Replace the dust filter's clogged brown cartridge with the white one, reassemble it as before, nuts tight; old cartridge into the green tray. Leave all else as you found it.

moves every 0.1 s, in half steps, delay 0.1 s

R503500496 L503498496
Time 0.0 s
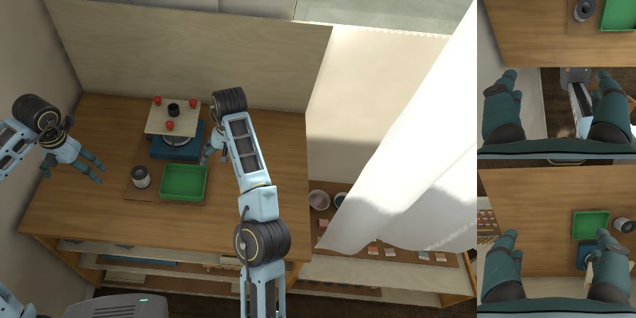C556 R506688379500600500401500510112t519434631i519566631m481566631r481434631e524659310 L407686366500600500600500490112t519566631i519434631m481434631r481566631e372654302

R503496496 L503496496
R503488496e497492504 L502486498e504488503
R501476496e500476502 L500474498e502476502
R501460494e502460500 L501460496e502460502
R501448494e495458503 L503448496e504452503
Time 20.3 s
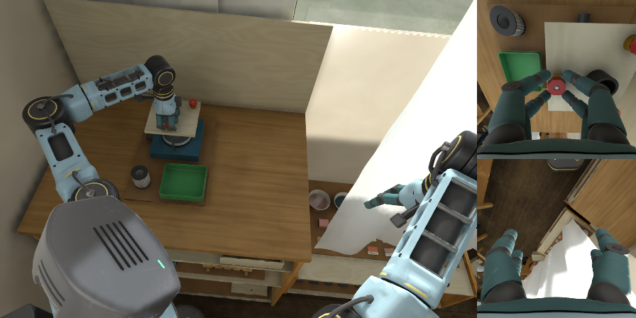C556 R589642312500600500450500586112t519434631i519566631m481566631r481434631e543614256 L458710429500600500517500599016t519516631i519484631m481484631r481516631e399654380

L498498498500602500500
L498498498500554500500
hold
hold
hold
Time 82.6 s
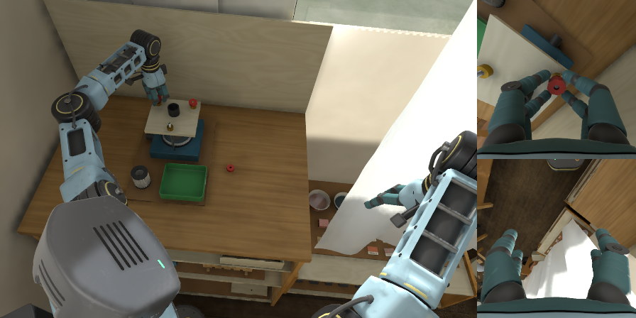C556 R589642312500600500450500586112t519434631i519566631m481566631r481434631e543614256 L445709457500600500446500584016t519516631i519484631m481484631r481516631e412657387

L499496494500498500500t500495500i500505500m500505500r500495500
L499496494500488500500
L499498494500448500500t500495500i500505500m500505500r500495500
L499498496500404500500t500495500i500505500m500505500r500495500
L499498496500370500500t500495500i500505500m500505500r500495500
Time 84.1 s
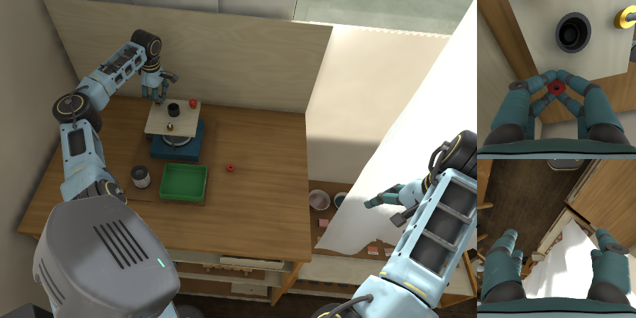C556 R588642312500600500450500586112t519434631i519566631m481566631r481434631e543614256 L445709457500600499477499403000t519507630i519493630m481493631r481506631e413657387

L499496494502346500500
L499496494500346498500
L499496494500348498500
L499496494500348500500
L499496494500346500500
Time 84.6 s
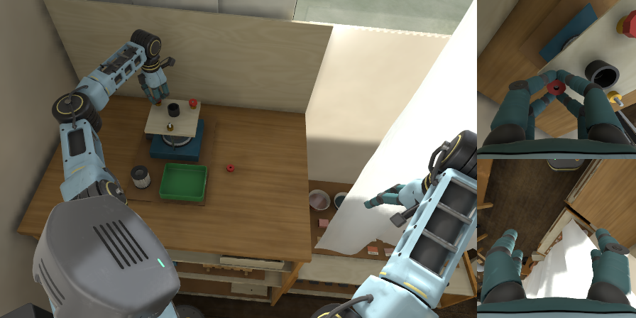C556 R588642312500600500450500586112t519434631i519566631m481566631r481434631e543614256 L445709457500600500578500437000t519506630i519493630m481493631r481506630e412657387

L499498494500346500500
L499498496500346500500
L499498496500348500500
L499498496500356500500
L499494494502398502500
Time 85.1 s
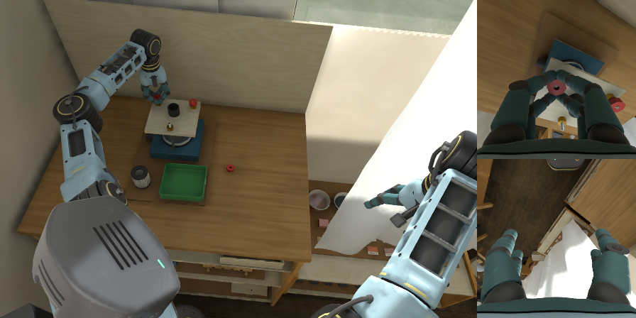C556 R588642312500600500450500586112t519434631i519566631m481566631r481434631e543614256 L445709457500600499595500532000t519506630i519493630m481494630r481505630e413658387

L499490494500444502500
L499484494
L499482494t499494498i500509496m500509496r500491496
L497478495t499495498i500507497m500507497r500493497
L497478495
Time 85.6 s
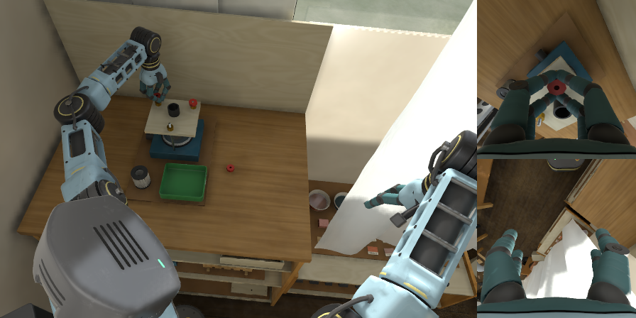C556 R588642312500600500450500586112t519434631i519566631m481566631r481434631e543614256 L445707457500600499571501571000t519506630i519493630m481494630r481506630e413658388

hold
L499492494
hold
hold
hold
L508486485502538500500
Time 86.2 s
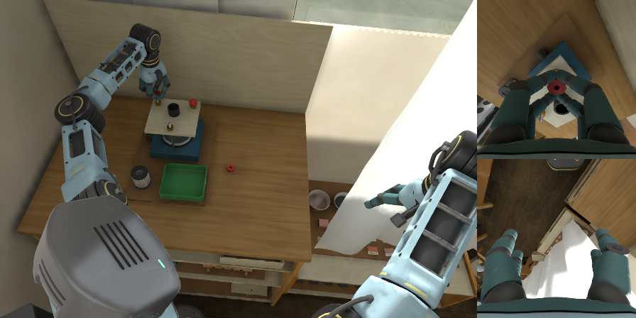C556 R589642312500600500450500586112t519434631i519566631m481566631r481434631e543614256 L445704457500600499571501571000t519506630i519493630m481494631r481506630e414658388

L522474473502574500500
L548474451502604500500
L569482430500612500500t499494498i500509496m500509496r500491496
L588492412498614498500t499493497i500510495m500510495r500490495
L598498404498614498500i500512495m500511495r500489495
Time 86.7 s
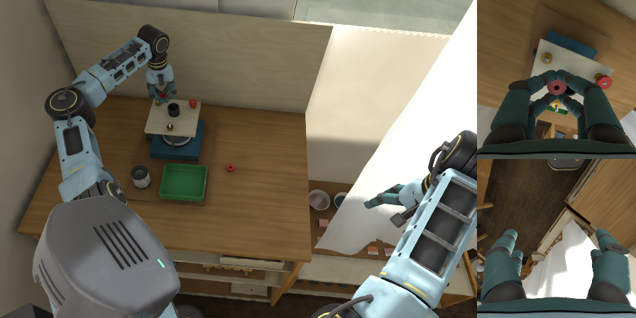C556 R588642312500600500450500586112t519434631i519566631m481566631r481434631e543614256 L454701450499600501598501520000t519506630i519493630m481494630r481506630e411652386

L604500401498614498500t499493497
L604500401498616500500
L604502403498616500500e534574517
L602508404498616500500
L599526408498614498500
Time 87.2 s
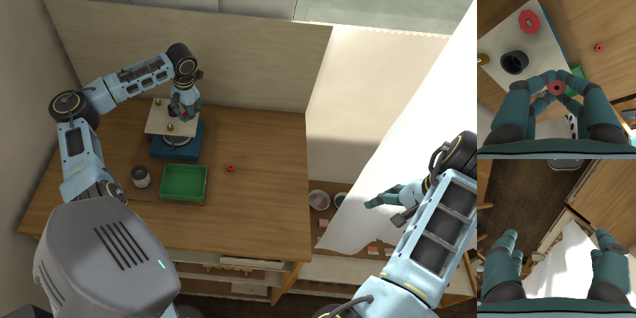C556 R589642312500600500450500586112t519434631i519566631m481566631r481434631e543614256 L475701430499600500580501440000t519506630i519493631m481495630r481505630e412655387

L595546411498614498500
L587568418498614498500
L583584424498614500500
L576594429498614500500
L571602434500614498500
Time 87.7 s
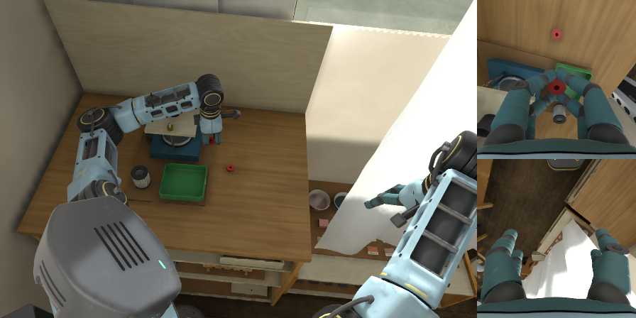C556 R589642312500600500450500586112t519434631i519566631m481566631r481434631e543614256 L495714413499600500509500400000t519506630i519493631m481495630r481505630e422670389

L559610444500614498500
L545618454500614498500
L529626470500614500500
L513628482500614500500
L503616492500614498500
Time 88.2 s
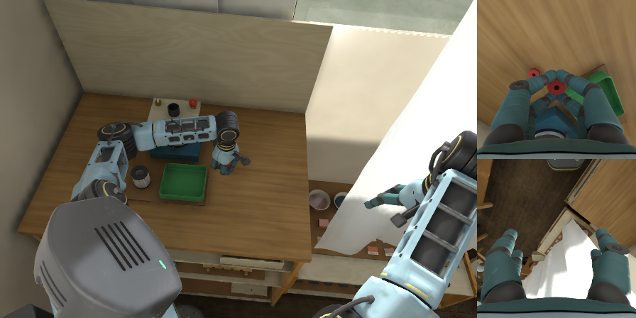C556 R589642312500600500450500586112t519434631i519566631m481566631r481434631e543614256 L506736403499600500438500422000t519506630i519493631m481495630r481505630e431682387

L499596496500608498500
L498568498500576498500
L498544498500540500500
L496524497500514500500
Lt499495498i500508497m500507497r500493497
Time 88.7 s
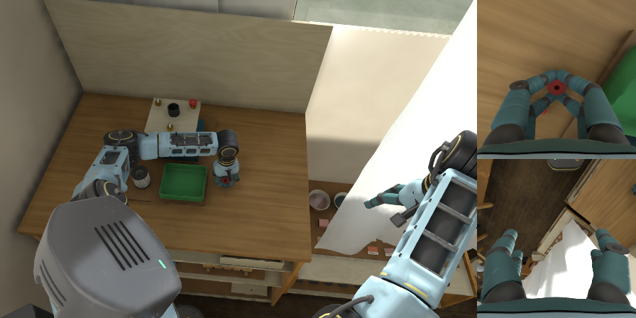C556 R589642312500600500450500586112t519434631i519566631m481566631r481434631e543614256 L506756402500600500403500477000t519506630i519493631m481495630r481505630e433687384

hold
L498500498t499494498i500509496m500508496r500492496
Lt499493497i500510495m500510495r500490495
Li500512495m500511495r500489495
Li500498500r500502500
Lt500494498
Li500498500m500510495r500502500
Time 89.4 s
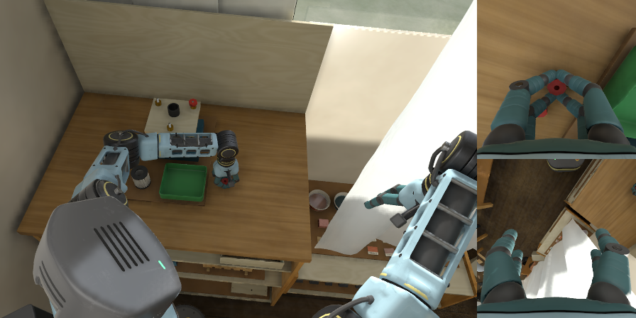C556 R588642312500600500450500586112t519434631i519566631m481566631r481434631e543614256 L506757402500600500402500478000t519506631i519493631m481495630r481506630e433687384

Lt499497499i500498500m500507497r500502500
Li500498500m500503498r500502500
Lt499499499m500501499
Li500498500m501500500r500502500
hold
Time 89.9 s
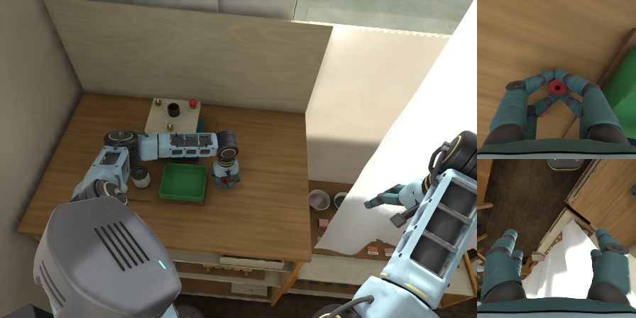C556 R589642312500600500450500586112t519434631i519566631m481566631r481434631e543614256 L506757402500600500402500478000t520504630i519489631m481498629r481511631e433688384

Li500498500
Lm500502499r500502499
Li500498499
Lr500502500
Li500498500r500504501
Li500496500r500504501
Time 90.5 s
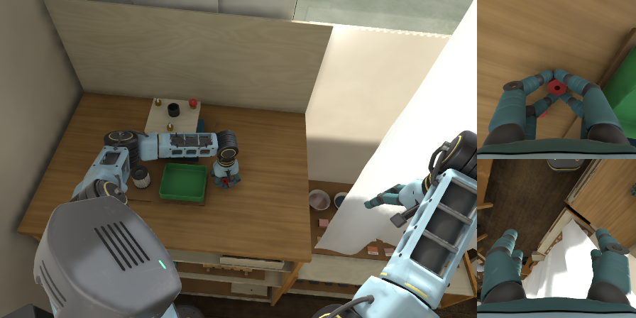C556 R589642312500600500450500586112t519434631i519566631m481566631r481434631e543614256 L506757402500600500403500478001t520504630i519487630m481498629r481514630e433688384

hold
hold
L500498500
hold
hold
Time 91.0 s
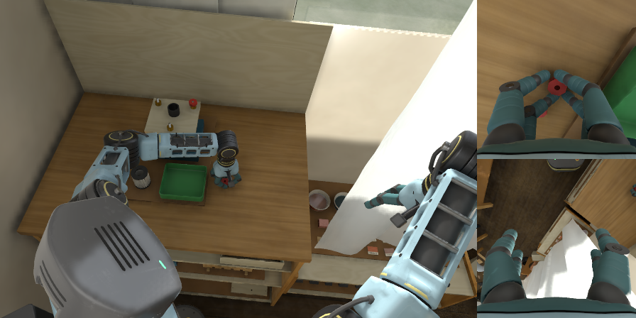C556 R589642312500600500450500586112t519434631i519566631m481566631r481434631e543614256 L506757403500600500402500478005t520504630i519483630m481498629r481516631e433688384

hold
Li500496501r500503501
Li500499500m500501500r500501500
Lt500501500m500499500
Lt500504500i500498500m500497500r500503500
Lt500506500i500496500m500495500r500505500
Lt499520500i500487500m500478500r500514500
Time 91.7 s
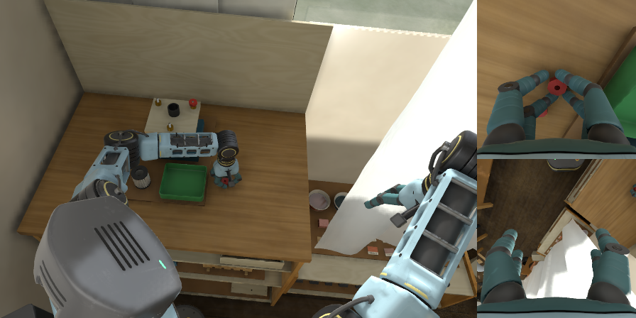C556 R589642312500600500450500586112t519434631i519566631m481566631r481434631e543614256 L506757403500600500403500478010t520507630i519481630m481495630r481518631e433688384

Lt498522500i500491500m500475500
Lt498517500i500497500
Lt499504501i500503501m500493501r500504500
Lt500498501m500501501r500498500
Li500502500r500494500
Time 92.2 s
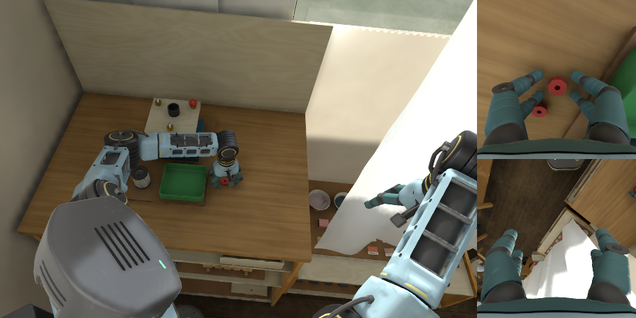C556 R589642312500600500450500586112t519434631i519566631m481566631r481434631e543614256 L506757403500600500403500478038t518527630i519474631m481472630r481531631e433688384

Li500501500
L498498498
hold
L498496498
L500482498500502500500
L500464498500508500500
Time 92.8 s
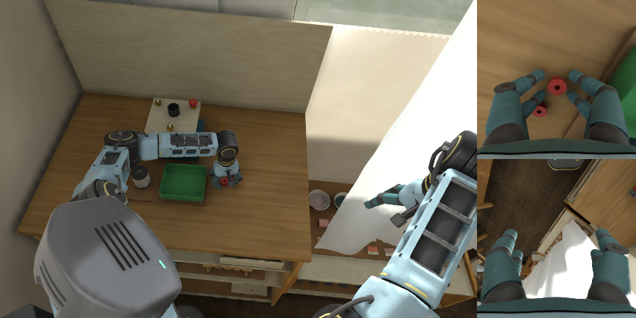C556 R589642312500600500450500586112t519434631i519566631m481566631r481434631e543614256 L506757403500600500402500478034t518525631i519475631m481475631r481525631e433687384

L500434498500530500500
L498410498500554500500
L496390499500572500500
L493380507500580500500
L484376524500582500500
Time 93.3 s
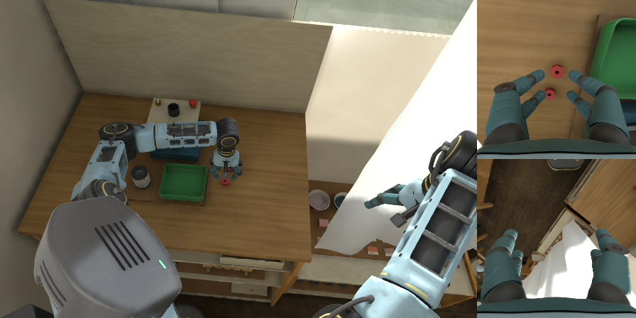C556 R589642312500600500450500586112t519434631i519566631m481566631r481434631e543614256 L506741403500600500400500509034t518525631i519475631m481475631r481525631e431682387

L474378540500584500500
L463386559500584500500
L455394570500582500500
L451402580500582500500
L448410585500582502500
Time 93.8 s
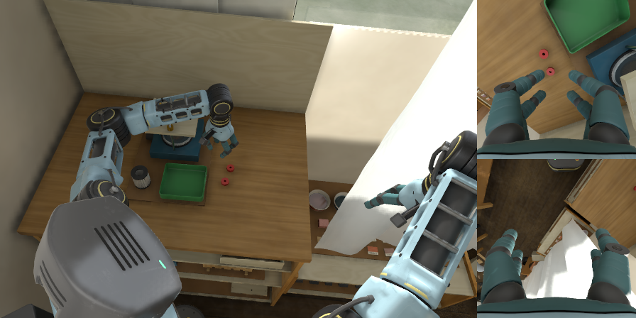C556 R588642312500600500450500586112t519434631i519566631m481566631r481434631e543614256 L500716414501600500423501564034t518525631i519475631m481475631r481525631e427672390

L443424592502584502500
L438438600502582500500
L435458605502582500500
L433474609502582500500
L435488607502584500500
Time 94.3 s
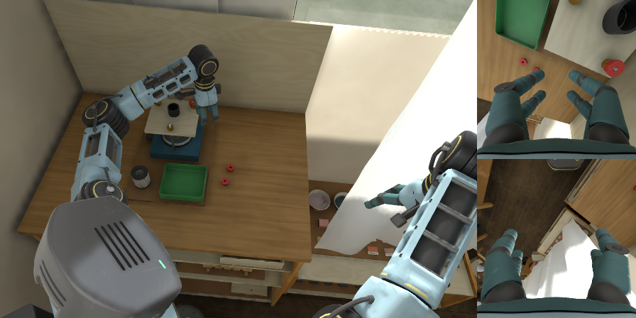C556 R589642312500600500450500586112t519434631i519566631m481566631r481434631e543614256 L487703435501600499473501596034t518525631i519475631m481475631r481525631e427666391

L438496598502584500500
L449500579504582503500
L463500557504578503500
L479500533504556503500
L490500513
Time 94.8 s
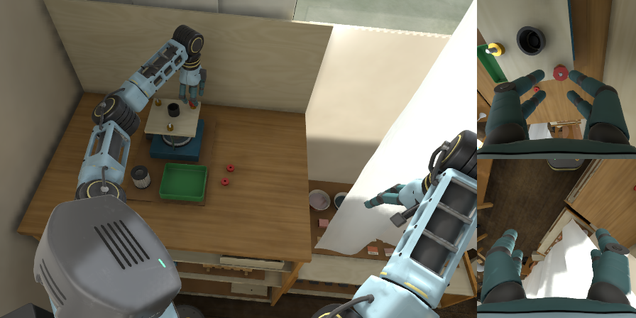C556 R589642312500600500450500586112t519434631i519566631m481566631r481434631e543614256 L477702454501600499532501595034t518525631i519475631m481475631r481525631e433664392

hold
hold
hold
L499516496502502500500t500495500i500505500m500505500r500495500
L499534496500504500500
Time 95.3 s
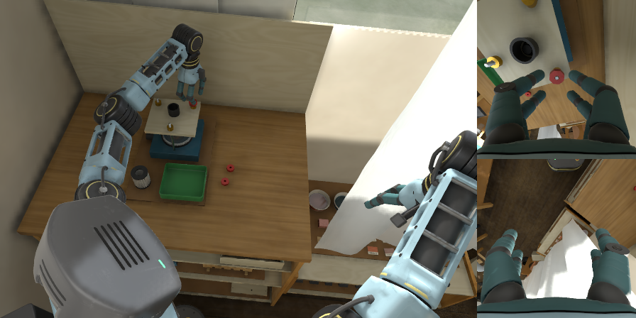C556 R589642312500600500450500586112t519434631i519566631m481566631r481434631e543614256 L476702455500600500540501592034t518525631i519475631m481475631r481525631e435663392

L498546498t500495500i500505500m500505500r500495500
L498542498t500495500i500505500m500505500r500495500
L501528496t500495500i500505500m500505500r500495500
L501512496502498498500t500495500i500505500m500505500r500495500
L499502496502496498500t500495500i500505500m500505500r500495500
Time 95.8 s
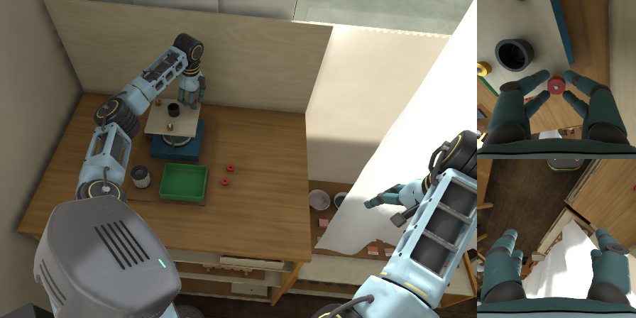C556 R589642312500600500450500586112t519434631i519566631m481566631r481434631e543614256 L476710455500600499541501591018t518517631i519483631m481483631r481517631e434666392

L499498496502486500500t500495500i500505500m500505500r500495500
L499498496500450500500t500495500i500505500m500505500r500495500
L499498496500408500500t500495500i500505500m500505500r500495500e506498501
L499498496500374500500t500501500i500505500m500501500r500495500
L499498496500358500500t500501500i500505500m500499500r500495500
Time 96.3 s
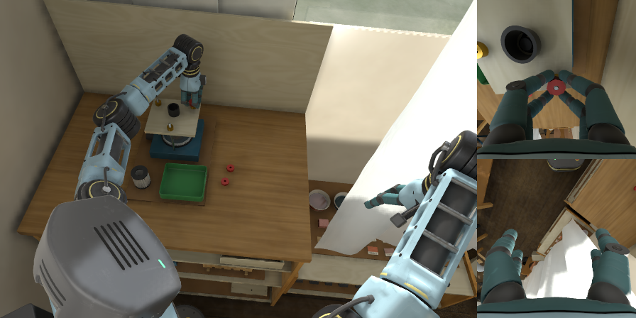C556 R589642312500600500450500586112t519434631i519566631m481566631r481434631e543614256 L476710455500600500509500600004t519510631i519490631m481489631r481510631e433666392

L499498496500350500500i500505500r500495500
L499498496500348500500t500495499i500505498m500507498r500495498
L499498496500348500500t500487494i500518490m500521490r500482490
L499498496500348500500t500479489i500529481m500531482r500471481
L499498496500348500500t500480488i500531478m500531480r500469478
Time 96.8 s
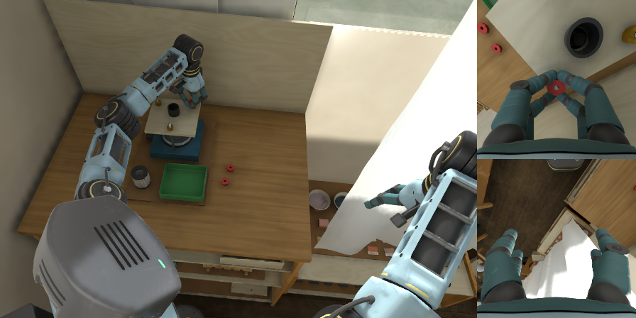C556 R589642312500600500450500586112t519434631i519566631m481566631r481434631e543613256 L476710455500600500416500554000t519507630i519494630m481492630r481505630e434667392

L499496496500348500500m500529481r500471479e508502501
L499494496500348500500i500527480m500527481r500475482
L497494495502348500500
L497494495502348500500
L497494495502348500500
